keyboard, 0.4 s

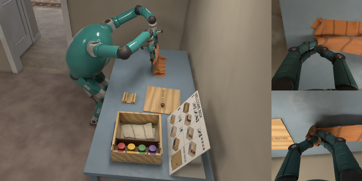R 177 944 1561, 23 97 -4, 15 1 99, 0, tips 0 -4 142, 12 8 145, -12 8 145. L 221 946 1843, 23 97 -2, -14 1 -99, 0, tips 0 5 143, 12 -7 145, -12 -7 145. Base. Camera 1090, 2 63 77, 100 -4 0

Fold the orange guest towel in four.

R> a38 f30 w6 i1 j3 L> a39 f30 w5 j3
